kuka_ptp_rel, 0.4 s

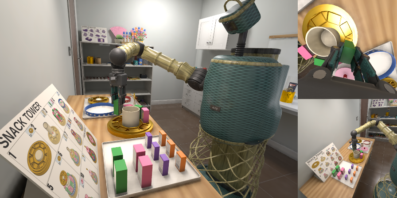R joints 134 59 53 117 -71 -83 -159, 633 -316 136, 0 0 -100, 47 -88 0, 31. Torso joints 465. Camera 1007 441 400, -58 -76 -29, -80 60 5

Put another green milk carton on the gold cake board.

PTP_REL {A1 -1.20, A2 0.38, A3 0.51, A4 0.29, A5 -0.91, A6 0.25, A7 0.29}
GRIP(29.0)
